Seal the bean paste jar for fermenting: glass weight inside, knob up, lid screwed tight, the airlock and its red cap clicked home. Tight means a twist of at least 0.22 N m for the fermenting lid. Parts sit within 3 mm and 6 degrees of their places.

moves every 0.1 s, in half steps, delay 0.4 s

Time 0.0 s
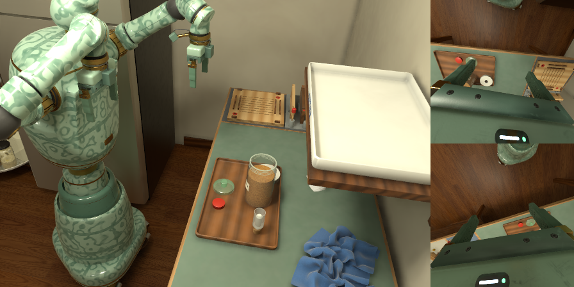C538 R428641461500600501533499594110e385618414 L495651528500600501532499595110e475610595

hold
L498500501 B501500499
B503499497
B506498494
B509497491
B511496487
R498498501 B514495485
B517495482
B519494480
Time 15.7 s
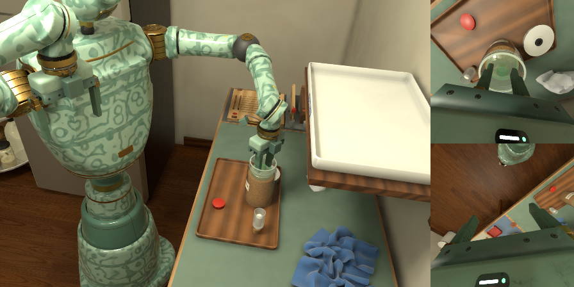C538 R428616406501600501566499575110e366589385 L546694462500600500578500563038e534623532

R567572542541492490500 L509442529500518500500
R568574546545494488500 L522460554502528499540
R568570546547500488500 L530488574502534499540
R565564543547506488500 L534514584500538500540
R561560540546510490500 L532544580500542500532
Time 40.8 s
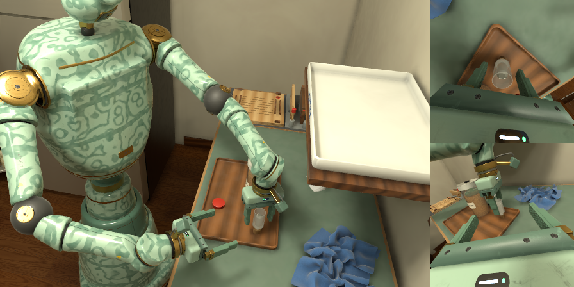C538 R513697404588513545546500411110e397674395 L541717428500600500402500478062e510649492

L499498503500500500461
hold
hold
L500500500
hold
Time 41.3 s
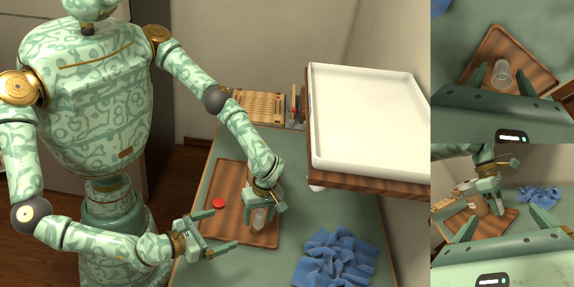C538 R513697404588514545546500411110e397674395 L541717428500600500402500478062e510649492

hold
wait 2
L500482500
L500460500
L500428504
L499404509498500501500e539464532
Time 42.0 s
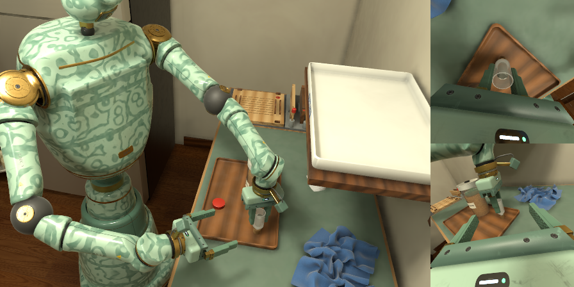C538 R513697404588514545546500411110e397674395 L541717428500600500402500478033e510649492

L502394521
L503392533
L504398548
L507402560500500500500
L509410572
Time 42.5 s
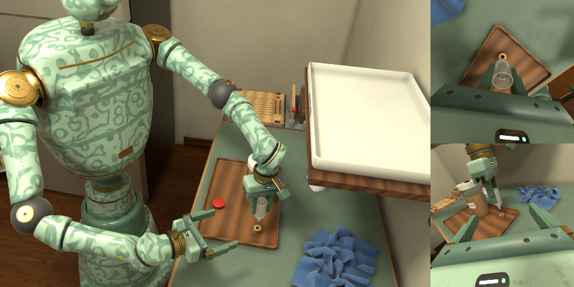C538 R514697404588513545546500411110e397674395 L541704429500600500403500478033e516645497

L511420580
L510434589
L511448591
L509478576
L506504558
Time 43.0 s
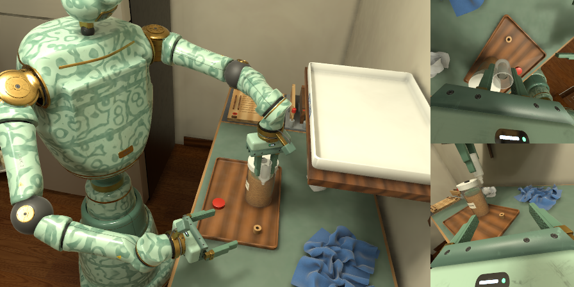C538 R514697404588513545546500411110e397674395 L543677442501600499403501478033e528635512

L504516531
L502516510
L499512503
hold
hold
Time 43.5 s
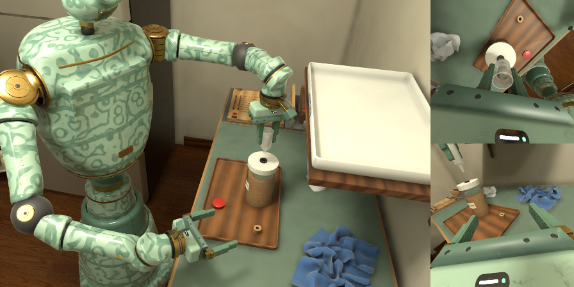C538 R513697404588513545546500411110e397674395 L545668462500600499403500478033e534630532

L500500500
hold
hold
L498498501
hold
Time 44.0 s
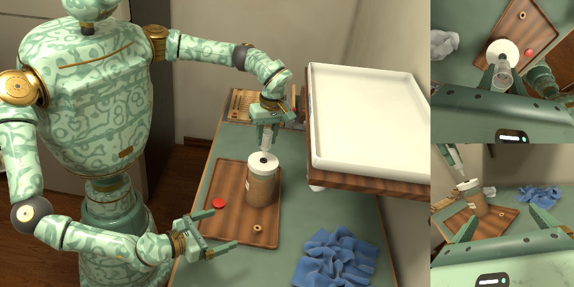C538 R514697404588514545546500411110e397674395 L545670464500600500403500478033e534632533

L498500501
L498512501
L497524499
L500528500
L500526500
L500526500
L498526501
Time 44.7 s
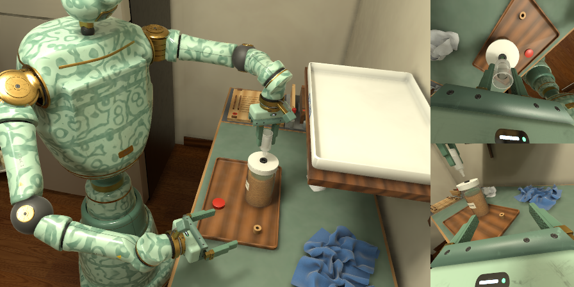C538 R513697404588514545546500411110e397674395 L545672464500600500403500478033e534632533

L498524501
L498524501
hold
hold
L499512503
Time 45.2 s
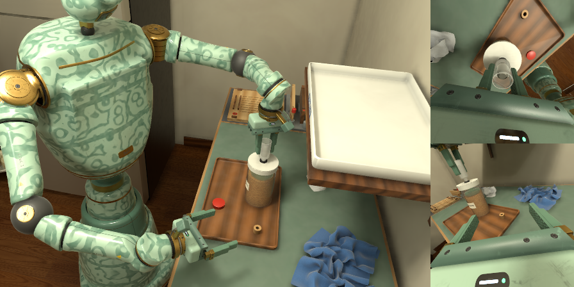C538 R514697404588514545546500411110e397674395 L545679464500600500403500478033e533637534

L499504503
L498498501
L498496501
hold
L498494501
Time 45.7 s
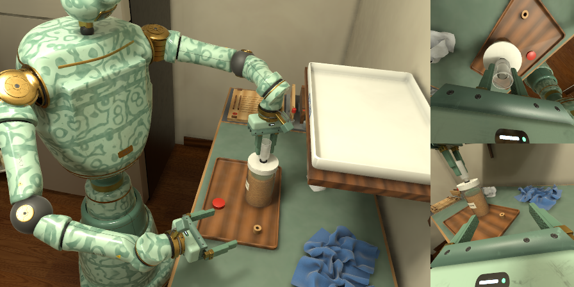C538 R513697404588513545546500411110e397674395 L545679464500600499403500477033e533637534

hold
hold
L498498501
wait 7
L498498501500500500529
hold
L499498503
hold
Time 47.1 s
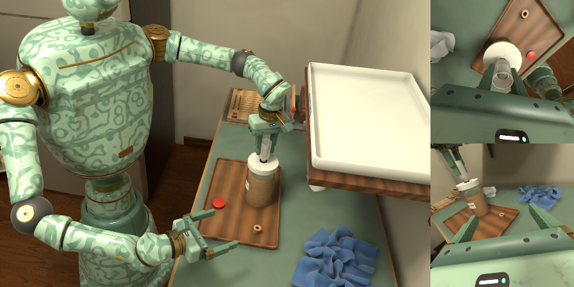C538 R514697404588514545546500411110e397674395 L545679463500600500403500478033e533637533

hold
hold
hold
hold
L501482502500496500500
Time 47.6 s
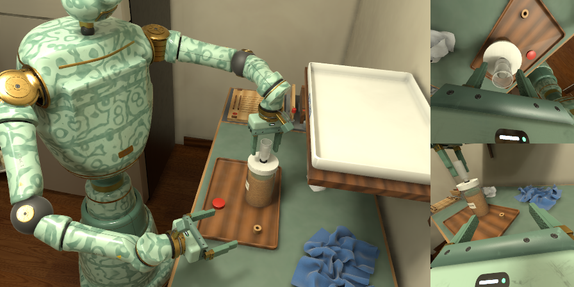C538 R514697404588514545546500411110e397674395 L545679464500600500403500478062e533637534

L499460503500492500500
L494430507499484498500
L487414512500476500500
L476428514500476500500
L462462513500480500500
L449510508500480500500
L439548505499476503500
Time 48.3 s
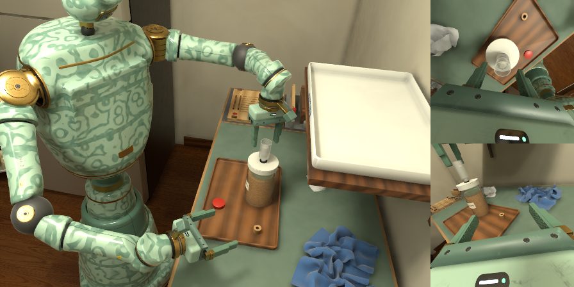C538 R514697404588513545546500411110e397674395 L545668464500600500405500469062e534631534

L436576502499470503500
L441590498501468502500
L446598494500468500500
L449600490500470500500
L452602487500474500500
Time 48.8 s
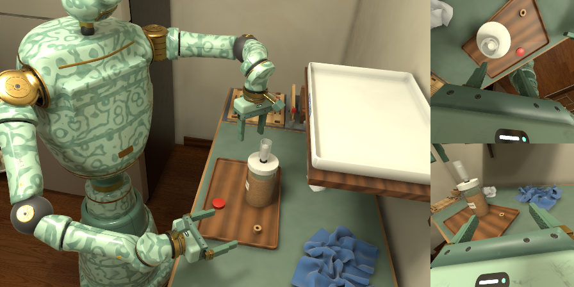C538 R513697404588513545546500411110e397674395 L532668467500600499414500449062e535626538

L458602482500482500500
L464602476498490501500
L468600470
L478586466
L487566468
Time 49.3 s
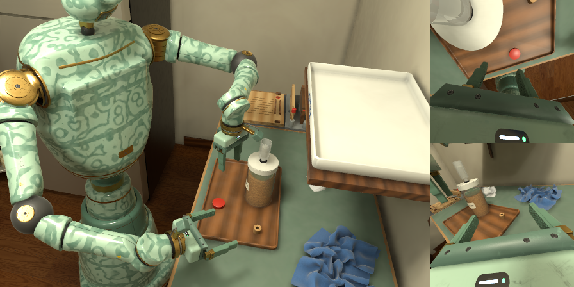C538 R514697404588514545546500411110e397674395 L518695465500600500431500427062e533639536

L496542480
L500524494
L500512500
L500504500
hold
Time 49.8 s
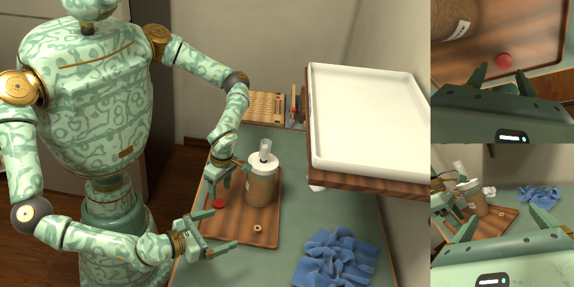C538 R514697404588514545546500411110e397674395 L512718457500600500433500425062e527654528

hold
hold
L498514501
L497530499502500499500
L496536500
L497530499
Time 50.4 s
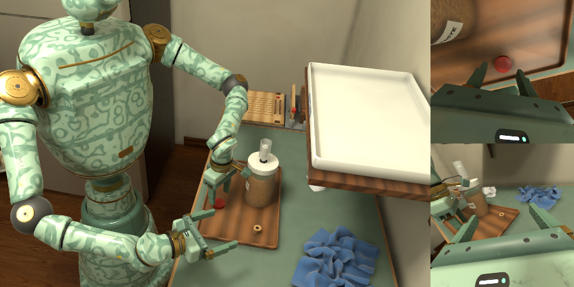C538 R513697404588514545546500411110e397674395 L512720456500600499433499426062e526656527

L497518499
L500510500
hold
hold
hold
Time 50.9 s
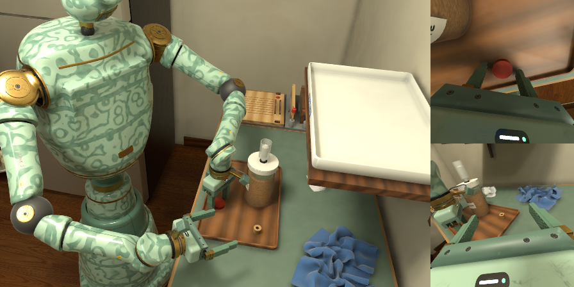C538 R514697404588514545546500411110e397674395 L511728456500600500433500426062e524660526

L499498503500500500468
hold
hold
hold
hold
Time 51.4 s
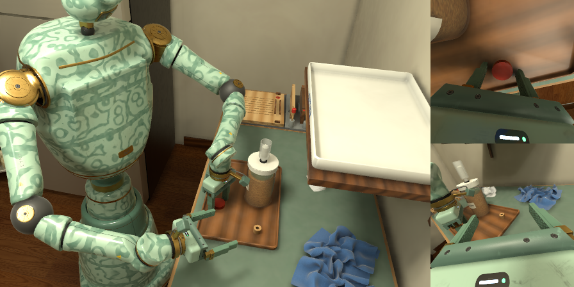C538 R514697404588514545546500411110e397674395 L512729456500600500433500426060e524661526

hold
L500482500500502500500
L500460500500506500500
L502428499500512500500
L503404501501518502500
L508390503501522502500
L512386504500524500500
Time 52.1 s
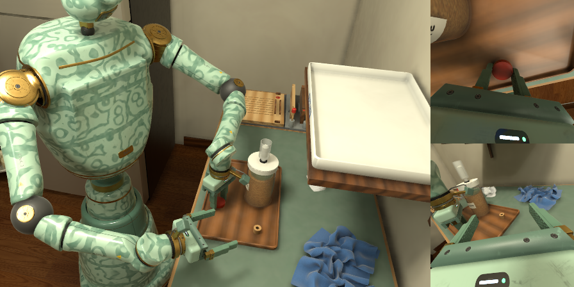C538 R514697404588514545546500411110e397674395 L512726456500600500432500426041e524660526

L519386505500524500500
L525386507503524501500
L532390509503524501500
L540396510500524500500
L552398511500524500500
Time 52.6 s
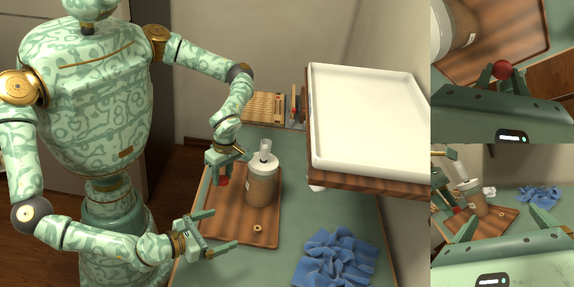C538 R514697404588513545546500411110e397674395 L514700456500600499420500440041e530646527

L562406514500524500500
L576420517500524500500
L585438520500524500500
L578468518500520500500
L564494515499514498500
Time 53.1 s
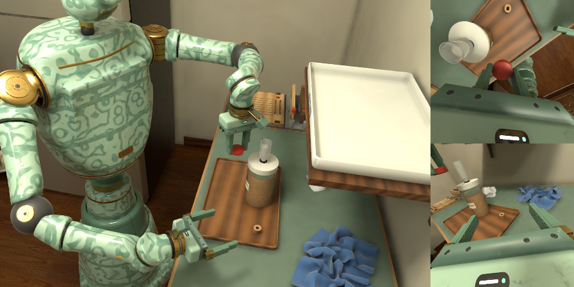C538 R513697404588513545546500411110e397674395 L525671459500600500409500459041e533629529

L540510510501508497500
L517516504
L503512501499502498500
L498506501
hold
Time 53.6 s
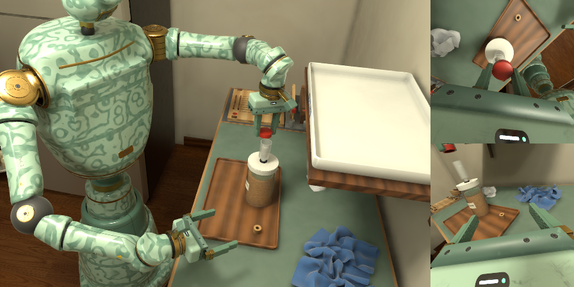C538 R514697404588514545546500411110e397674395 L545661463499600500403499476041e534624532

hold
hold
L498510501
L496520501
L497524503
L498524501
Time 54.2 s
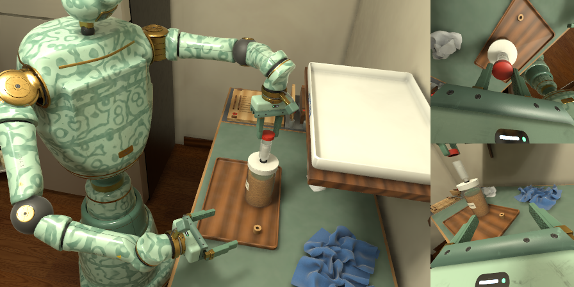C538 R514697404588514545546500411110e397674395 L546664463500600500403500478041e534626532

L500524500
L500522500
L498520501
L498526501
L500526500503500501500
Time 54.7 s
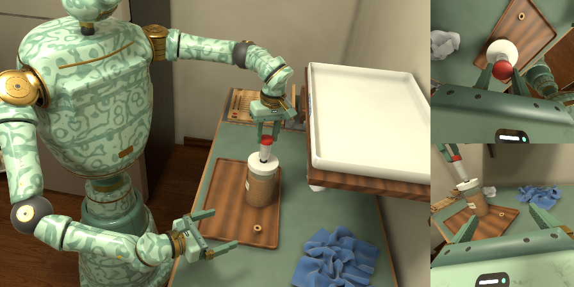C538 R514697404588514545546500411110e397674395 L546669463500600500403500478041e534629533

hold
hold
hold
L499514503
L499504503
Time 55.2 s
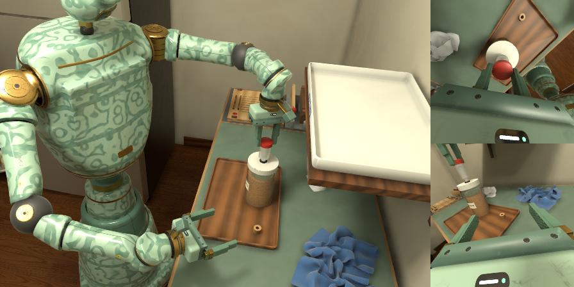C538 R513697404588513545546500411110e397674395 L546670463501600499403500478041e534631533

L499500503
L498496501
hold
hold
hold
L499496503500500500525
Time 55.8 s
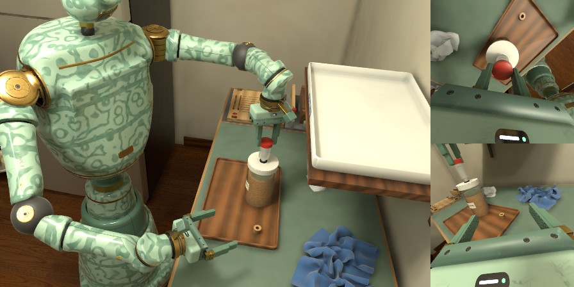C538 R514697404588514545546500411110e397674395 L546670463500600500403500478041e534631533

hold
hold
hold
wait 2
L498500501
hold
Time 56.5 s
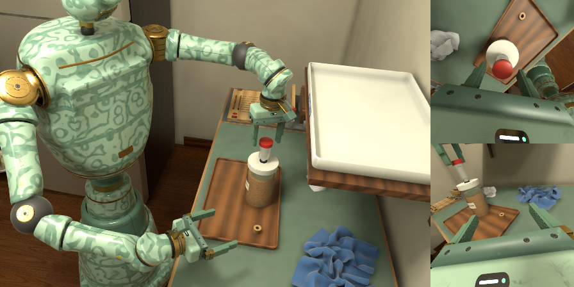C538 R513697404588514545546500411110e397674395 L546670463500600500403500478066e534630533

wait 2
L500486500
L496472501
L481460506
L461454509
L436458513
L419466518
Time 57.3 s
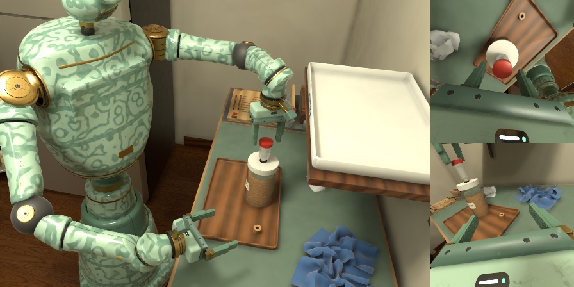C538 R514697404588514545546500411110e397674395 L546668463500600500403500478066e534630533

L413476520
L415484519
L437490515
L458494508
L478498504
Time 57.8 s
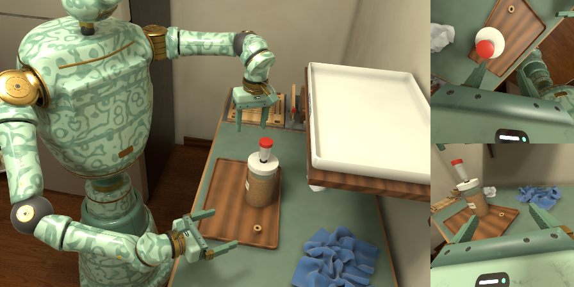C538 R514697404588513545546500411110e397674395 L531658466501600500403501478066e534621536

hold
hold
hold
hold
hold
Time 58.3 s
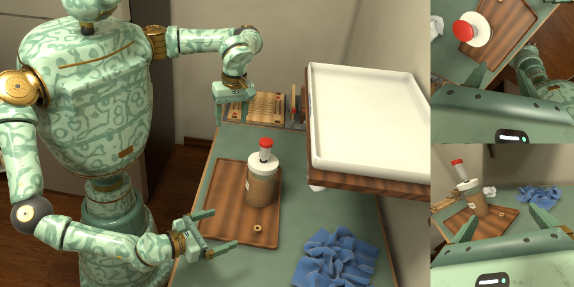C538 R514697404588513545546500411110e397674395 L519656469500600500403500477066e534617538

hold
hold
hold
hold
hold
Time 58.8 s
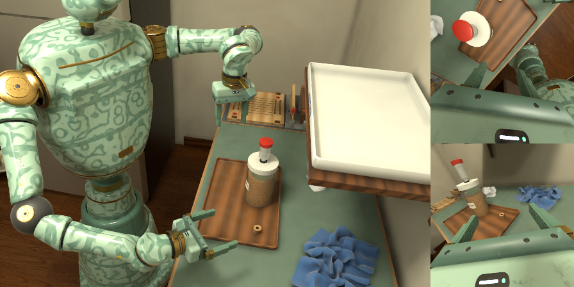C538 R514697404588514545546500411110e397674395 L519656469500600500403500477066e534618538

hold
hold
hold
hold
hold
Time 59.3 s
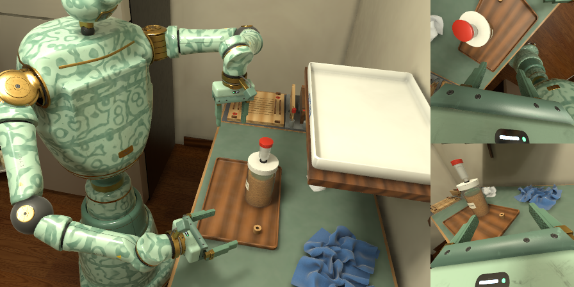C538 R514697404588514545546500411110e397674395 L519656469500600500403500477066e534618538

done
